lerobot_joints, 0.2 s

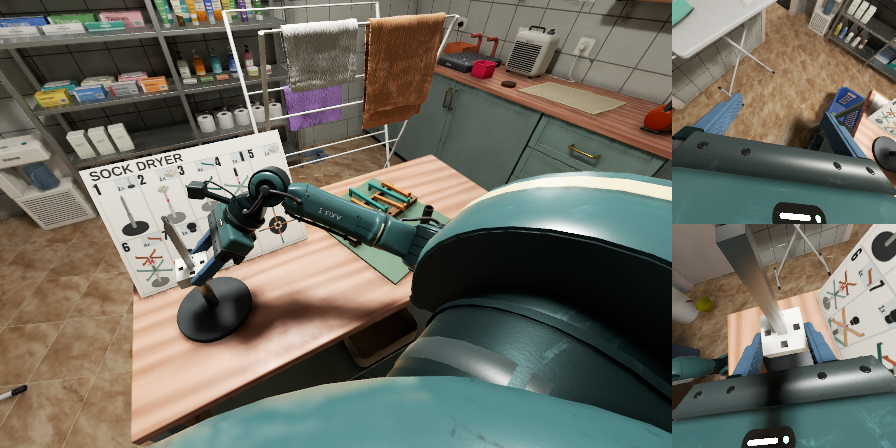R joints 32 35 -32 104 -105 69 -35, 494 -88 146, 25 72 -65, 95 -32 0, 54. L joints 59 121 -54 138 -108 44 47, 375 445 327, 76 14 -63, 18 -98 0, 110. Torso joints 471. Base. Head -43 44. Camera 89 -57 553, 53 -50 -69, -69 -73 0
{"right_j1.pos": 32.4, "right_j2.pos": 34.6, "right_j3.pos": -32.0, "right_j4.pos": 103.6, "right_j5.pos": -104.8, "right_j6.pos": 69.1, "right_j7.pos": -34.5, "right_grip.pos": 49, "left_j1.pos": 59.1, "left_j2.pos": 121.3, "left_j3.pos": -53.8, "left_j4.pos": 137.6, "left_j5.pos": -107.7, "left_j6.pos": 43.9, "left_j7.pos": 47.0, "left_grip.pos": 100, "t1.pos": 471.0, "forward.pos": 0.0, "left.pos": 0.0, "turn_left.pos": 0.0, "pan.pos": -43.5, "tilt.pos": 43.5}

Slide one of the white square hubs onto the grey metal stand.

{"right_j1.pos": 31.9, "right_j2.pos": 34.4, "right_j3.pos": -32.3, "right_j4.pos": 102.9, "right_j5.pos": -105.0, "right_j6.pos": 68.5, "right_j7.pos": -35.3, "right_grip.pos": 40, "left_j1.pos": 59.0, "left_j2.pos": 121.1, "left_j3.pos": -53.8, "left_j4.pos": 137.5, "left_j5.pos": -107.8, "left_j6.pos": 44.0, "left_j7.pos": 47.1, "left_grip.pos": 100, "t1.pos": 471.0, "forward.pos": -0.3, "left.pos": -0.2, "turn_left.pos": 0.0, "pan.pos": -43.5, "tilt.pos": 43.5}
